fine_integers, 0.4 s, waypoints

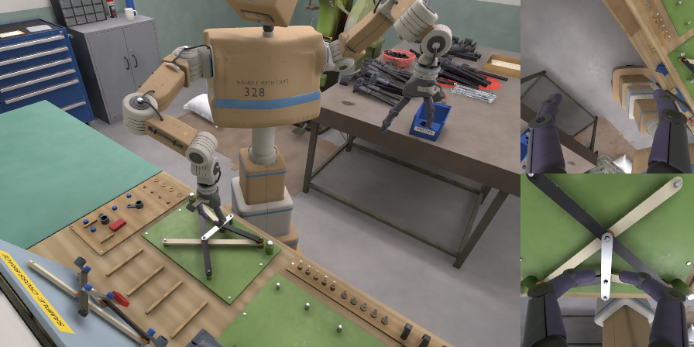R 364 -270 93, -2 0 -100, -79 -62 1, 29, tips 0 -23 131, 0 23 131. L 446 309 445, 0 0 -100, 0 -100 0, 126, tips 0 75 146, 0 -74 147. Base. Camera 1147 -311 900, -76 20 -61, 24 97 3
36429,-27023,9265,28183,-13760,-300,2941,0,-2329,13076,0,2273,13094,44599,30898,44533,31415,-7,-38,12610,0,7455,14602,0,-7404,14655,0,0,0

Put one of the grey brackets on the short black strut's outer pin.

36424,-27008,9249,28185,-13759,-304,12076,0,-7008,14734,0,6947,14728,44592,30900,44544,31405,-4,-28,12610,0,7455,14602,0,-7404,14655,-3,1,-2
